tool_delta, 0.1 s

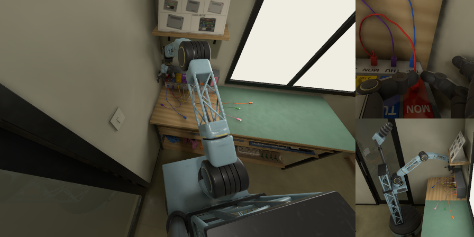R -101 712 955, -11 99 12, -99 -12 9, 3, tips 0 -5 161, 30 80 178, 0 21 169, -30 75 179. Base. Camera 1626, 0 82 58, 100 0 0

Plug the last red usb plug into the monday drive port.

R497503501500500500516t500493511i500505498m500508502r500520493 B500500500
